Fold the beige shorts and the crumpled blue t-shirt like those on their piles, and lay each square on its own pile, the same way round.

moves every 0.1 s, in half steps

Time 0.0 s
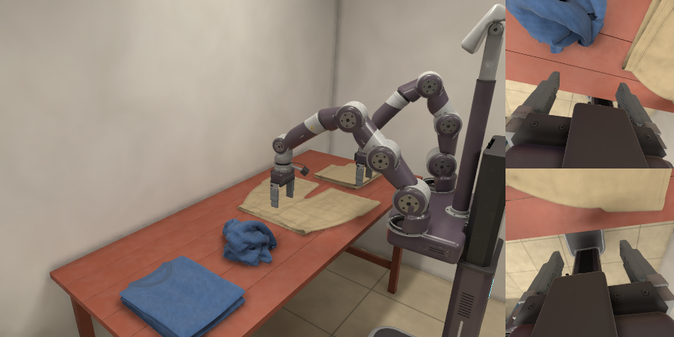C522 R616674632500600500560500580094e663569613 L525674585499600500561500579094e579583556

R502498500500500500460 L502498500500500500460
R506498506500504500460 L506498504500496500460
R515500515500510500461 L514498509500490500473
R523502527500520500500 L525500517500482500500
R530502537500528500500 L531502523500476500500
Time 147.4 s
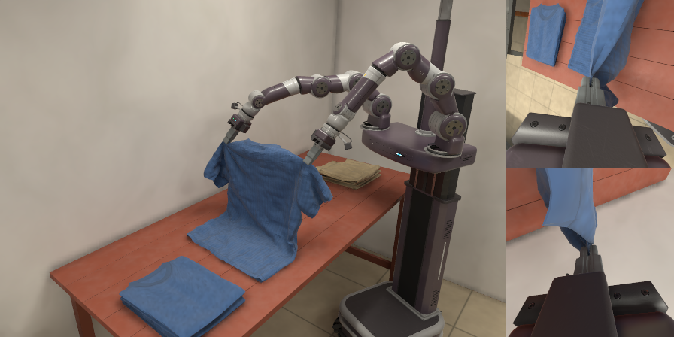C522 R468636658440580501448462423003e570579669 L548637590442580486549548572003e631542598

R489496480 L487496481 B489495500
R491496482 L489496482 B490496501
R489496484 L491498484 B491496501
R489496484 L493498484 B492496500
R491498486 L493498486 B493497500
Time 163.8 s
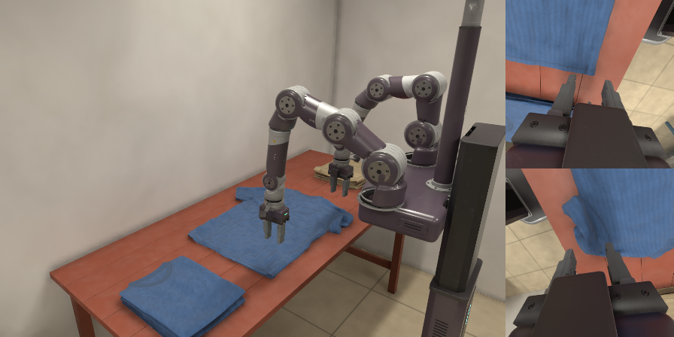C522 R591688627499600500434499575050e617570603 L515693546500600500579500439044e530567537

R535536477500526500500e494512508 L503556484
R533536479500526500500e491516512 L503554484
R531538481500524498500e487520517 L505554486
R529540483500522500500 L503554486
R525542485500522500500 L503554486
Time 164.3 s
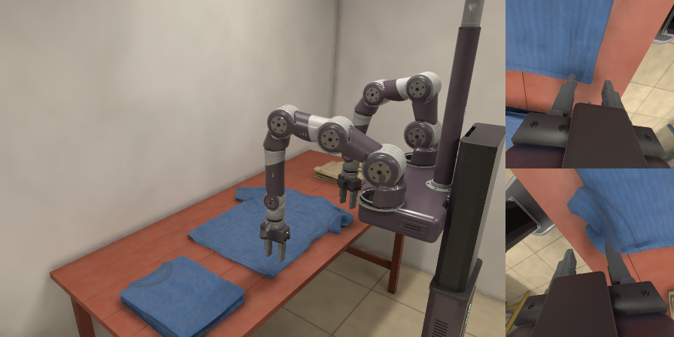C522 R599699622500600500454500589050e615575606 L515709542500600500579500439044e524581538

R523542487500522500500 L503550488
R520534491500518500500 L504542492
R514524495500512500500 L502528496
R508512496 L502514496
R504502498500502500500
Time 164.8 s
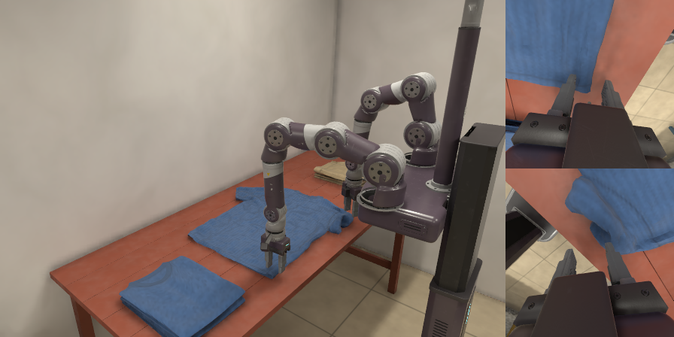C522 R602707620500600500465500594050e614581609 L516718540500600500579500439044e521591538

hold
hold
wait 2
L502498500
R500498500 L502498502
hold
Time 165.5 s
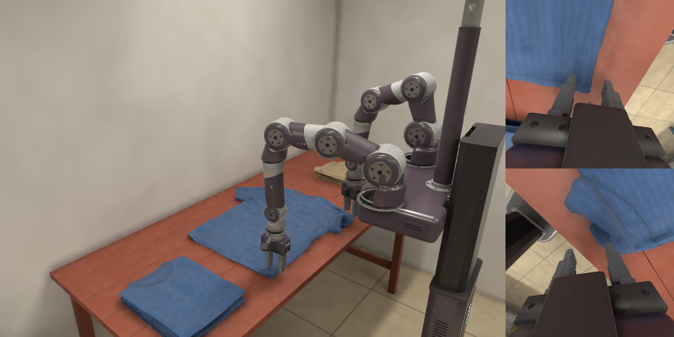C522 R602707621500600500465500594050e614581609 L516718541500600500579500439044e521591538

R502500500
hold
hold
R500498500500494500488
R498500502500486500500
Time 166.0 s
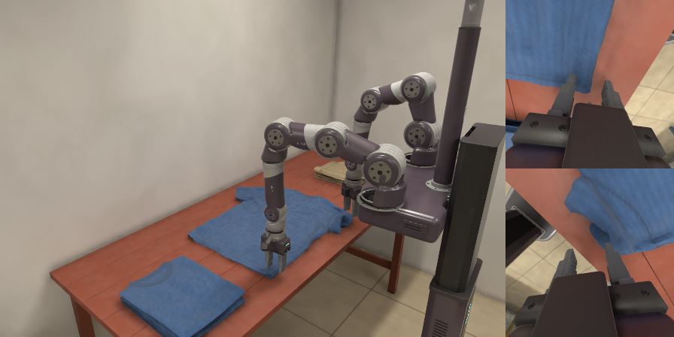C522 R602707621500600500462500592038e614581609 L516718541500600500579500439044e521591538

R496502502500480500500
R496506502500474500500
R498510502500472500500 L500500498
R498512504502472502500
R498514504502472502500 L502500500
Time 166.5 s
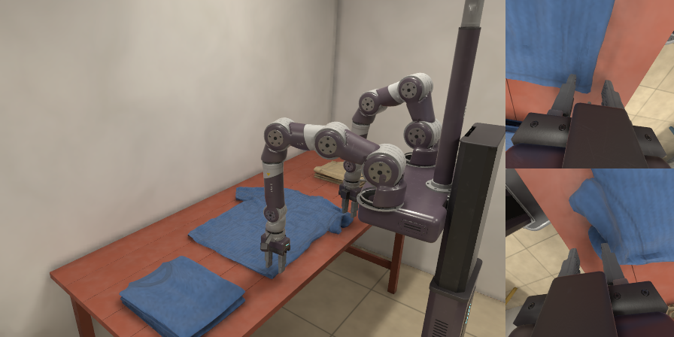C522 R601710622500600500440500580038e612584610 L516718540500600500579500439044e521591538

R498518502500472500500 L502502500
R498520502500472500500
R498524502500474500500 L502504498
R500532500500480500500 L502510498
R500538500500486500500 L500514500
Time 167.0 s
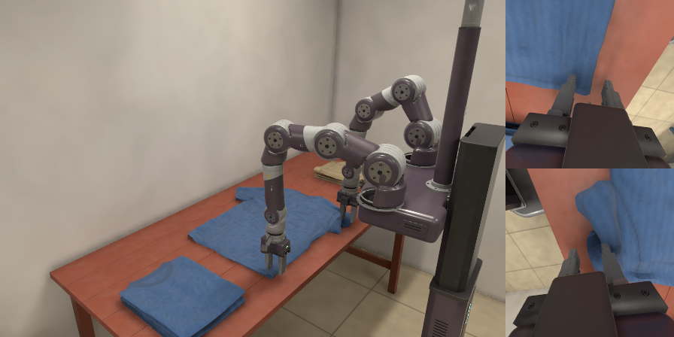C522 R600718623501600500423500564038e610591612 L516720540500600500579500439044e521593538

R500534500500492502500 L500512500
R500524500502494502500 L502508500
R502512500 L502504498
R502502498500500500500
R502498498
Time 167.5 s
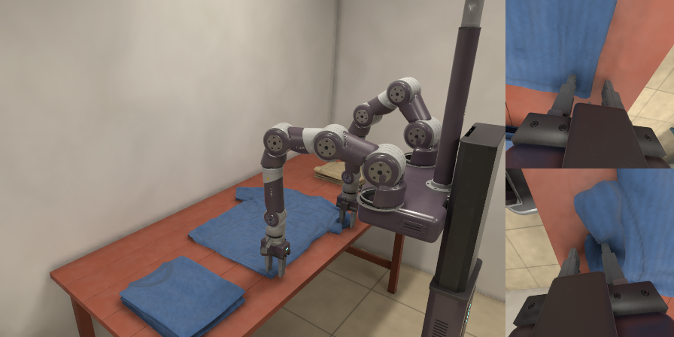C522 R600722623500600500421500561038e609596613 L516722540500600500579500439044e520595538

hold
hold
hold
R502500500 L502500500
R502502500 L502502500
L502502500
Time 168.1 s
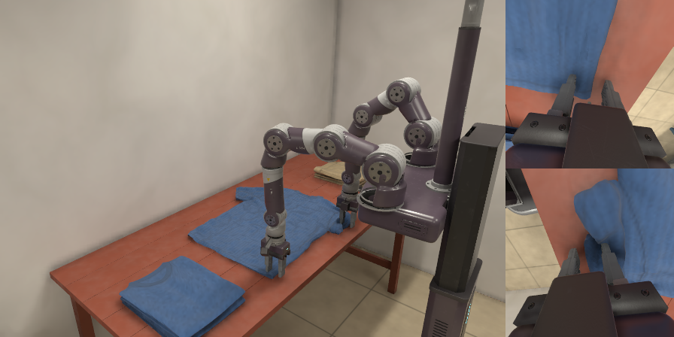C522 R600723623500600500421500561038e609596613 L516723541500600500579500439044e520596538

R500502498 L502502498
L502502498
R502502500 L502502500
R502502500 L502502500
L502502500
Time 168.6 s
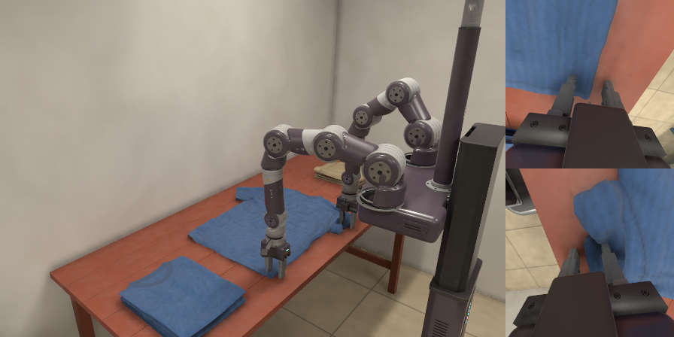C522 R600724623500600500421500561038e609597613 L516724541500600500579500439044e520597538

L500502498
R502500498 L500502498
hold
R502500500 L502500500
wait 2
R500500500500500500462 L500498500500502500460
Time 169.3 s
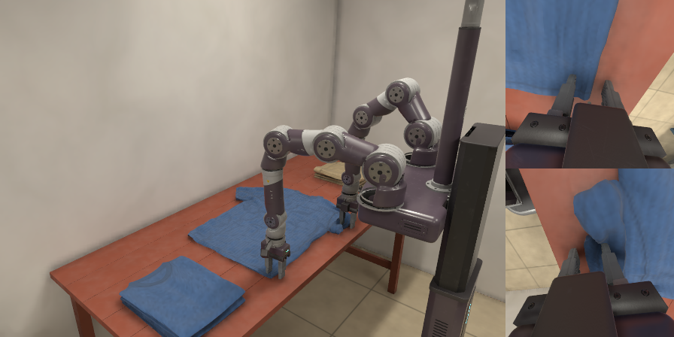C522 R600724623500600500421500561038e609597613 L516724540500600500579500439044e520597538

R494500504 L490498506500502500460
R490498506 L483500515500500500460
R494498504 L488500510500500500493
R498502502 L496500502500500500495
hold
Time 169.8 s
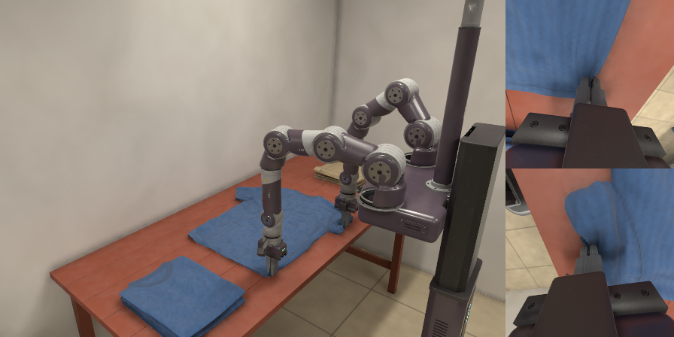C522 R598724624500600500421500561002e608598614 L513724543500600500579500439004e520598539

R500502500
L502502500
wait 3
L502502498
hold
hold
R508492496 L502500500
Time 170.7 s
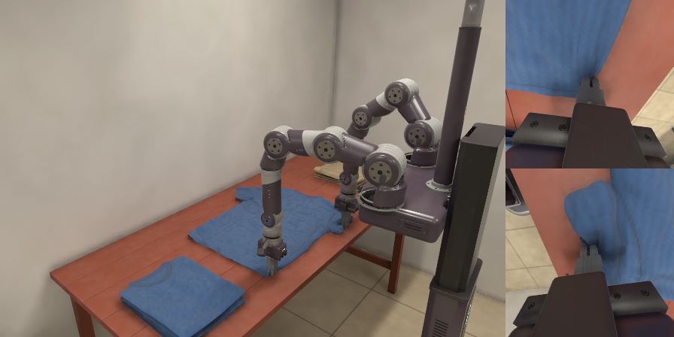C522 R598724624500600500421500561002e608598614 L513725543500600500579500439003e520598539

R514480493 L502498500
R520466493 L502494498
R524456493 L502488498
R520450495 L500486500
R516448497 L500486500
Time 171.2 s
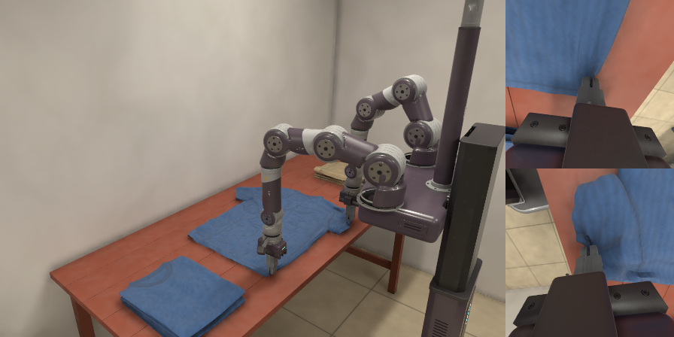C522 R603715623500600501421499561002e612588613 L513723543500600500579500439003e521596539

R512448498 L500486500
R504448502498502500500 L500486500
R496448506498506500500 L498486500
R488450510500508500500 L498486500
R481452517500506500500 L498488500
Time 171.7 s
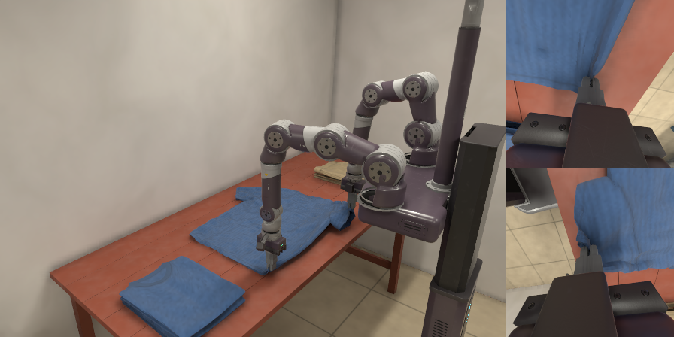C522 R603700624499600500423499564002e615575610 L512719543500600500579500439003e521593539

R477456519500506500500 L498488502
R475460521500508498500 L496488502
R473462523500508498500 L496488502
R469464523500508500500 L494488502
R467468525500510502500 L494488504
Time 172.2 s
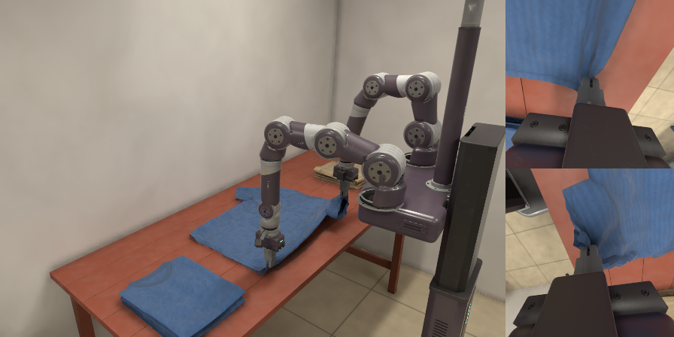C522 R595689630500600500428500569002e615568609 L511716544500600500579500439003e521590538

R463470528500512502500 L492488504
R463474526500514500500 L492488506
R461478528500514500500 L490488506
R461482528500512500500 L490488506
R469488521500510500500 L494490504
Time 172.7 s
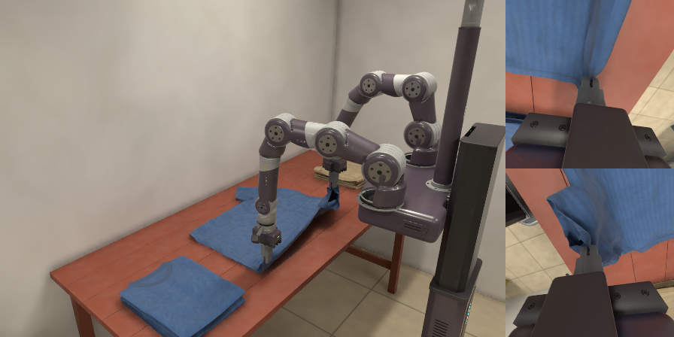C522 R584683638500600500437500578002e612567611 L508713546500600500579500439003e522588538

R479492515500506502500 L496494502
R490494506
R498496502
hold
hold
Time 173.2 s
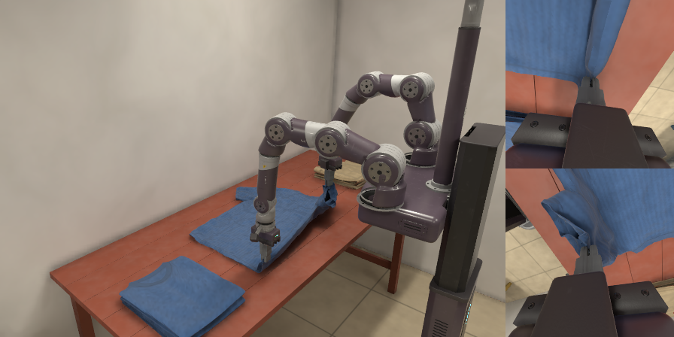C522 R581682640499600500439500579002e610568611 L507713546500600500579500439003e522587538

L502498500
hold
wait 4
R502498498500502500500 B503500500
B514500500
B528500500
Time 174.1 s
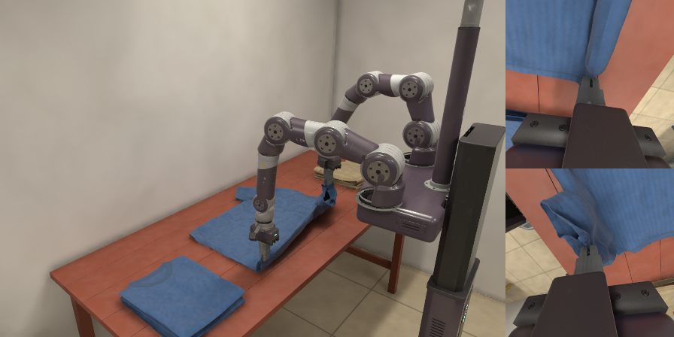C522 R578681642499600500439499580002e608568613 L505712548500600500579501439003e520587540

R494502506500500498500 B538500499
B540500499
B533500500
R506498496 B520500500
hold
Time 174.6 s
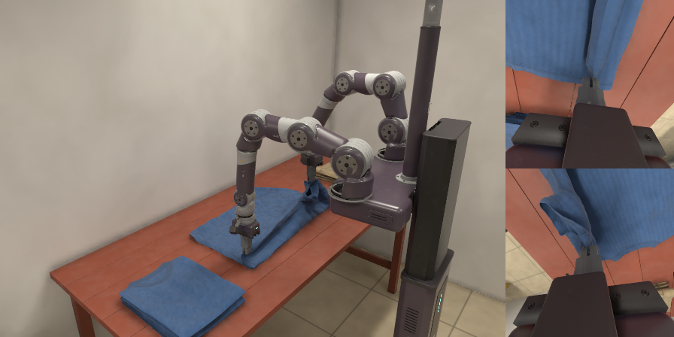C522 R563683654501600500439501580002e594568624 L490713560501600500579499439003e506587551

hold
hold
hold
hold
hold
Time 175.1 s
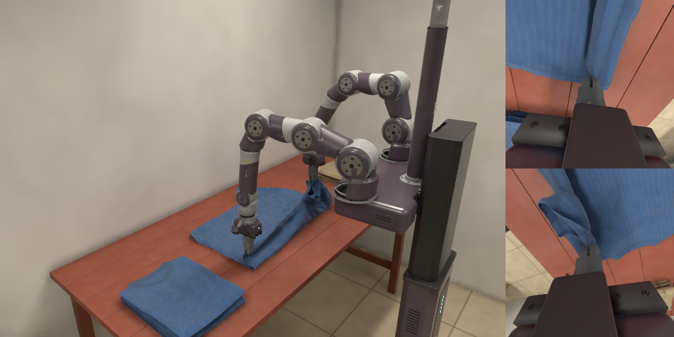C522 R565682653500600500440500580002e594568624 L491713559500600500579500439003e506587551

R502498498
hold
hold
hold
R492502506500502500500 L498500502
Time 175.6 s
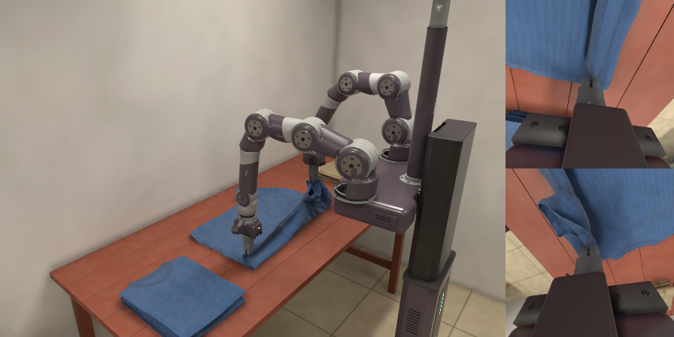C522 R565682653500600500440500580002e594568624 L492712559500600500579500439003e506587551

R483506513500506500500 L496502502
R475510519500510500500 L494502500
R467514523500512500500 L494502500
R465518525500512500500 L494502502
R467520525502512502500 L494502502
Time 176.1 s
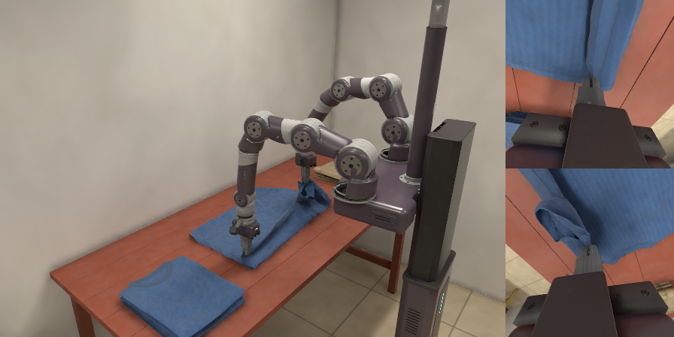C522 R556686659501600500448501585002e589574628 L489714560500600500579500439003e505589551

R467520523502512502500 L494504502
R469522523500512502500 L494504502
R469526523502512502500 L496504502
R471530521502512504500 L496504502
R473532519502512504500 L496504504
